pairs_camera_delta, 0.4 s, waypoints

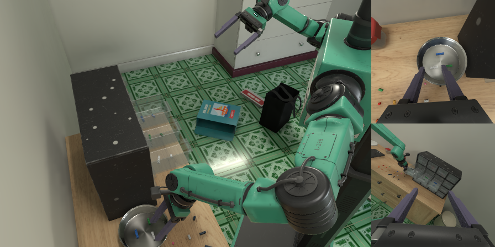R 139 -269 970, -74 66 -10, -66 -69 29, 80. L -83 301 841, -49 73 47, -34 -66 67, 44. Camera 871, -1 -71 -71

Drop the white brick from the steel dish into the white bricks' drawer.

R: position x=-1 y=+0 z=+0 | L: position x=-13 y=+29 z=+24 rotation rx=-0.5 ry=-1.5 rz=+0.8 grip=-9
